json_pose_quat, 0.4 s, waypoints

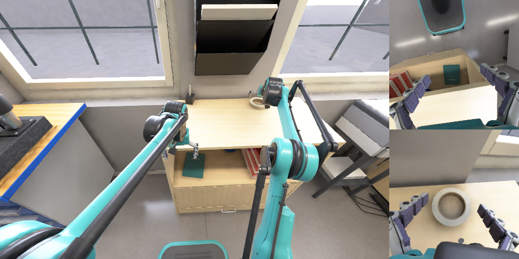R 852 -459 472, 69 -24 -68, -32 -95 0, 116. L 459 38 415, 0 0 -100, 0 100 0, 116. Camera 57 -6 967, 73 -3 -69, -5 -100 0
{"right": {"position": [0.852, -0.459, 0.472], "rotation": [0.067, 0.904, -0.150, 0.394], "gripper": 0.116}, "left": {"position": [0.459, 0.038, 0.415], "rotation": [0.001, 0.000, -1.000, -0.001], "gripper": 0.116}}

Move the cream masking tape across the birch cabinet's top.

{"right": {"position": [0.876, -0.467, 0.426]}, "left": {"rotation": [0.000, 0.000, -1.000, 0.000]}}
